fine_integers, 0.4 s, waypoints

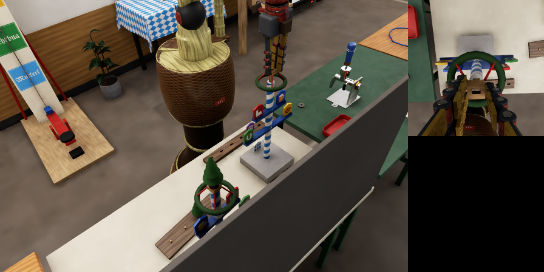R 560 -24 476, -1 0 -100, 8 -100 -1, 25. Base. Camera 1168 -638 1012, -63 34 -69, 56 82 -10
55994,-2399,47576,-31342,-1202,229,2474,0,0,0

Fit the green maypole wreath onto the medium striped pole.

55955,-2436,46430,-31345,-1200,209,0,-4,1,0
